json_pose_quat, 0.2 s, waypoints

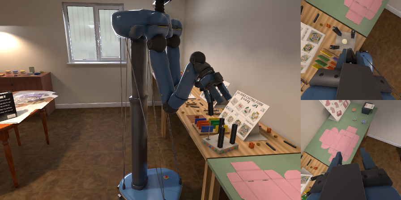R 463 -437 1257, 61 -35 -71, -50 -87 0, 60. L 407 -50 1123, 37 -24 -90, -70 -71 -9, 28. Base. Camera 413 -1328 1523, -30 90 -31, 95 32 1
{"right": {"position": [0.463, -0.437, 1.257], "rotation": [0.097, 0.893, -0.240, 0.368], "gripper": 0.060}, "left": {"position": [0.407, -0.050, 1.123], "rotation": [0.042, 0.898, -0.379, 0.222], "gripper": 0.028}, "base": [0.000, 0.000, 0.000]}

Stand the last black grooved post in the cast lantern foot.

{"right": {"position": [0.463, -0.436, 1.257]}, "left": {"position": [0.408, -0.050, 1.112], "rotation": [0.043, 0.898, -0.379, 0.222], "gripper": 0.012}}
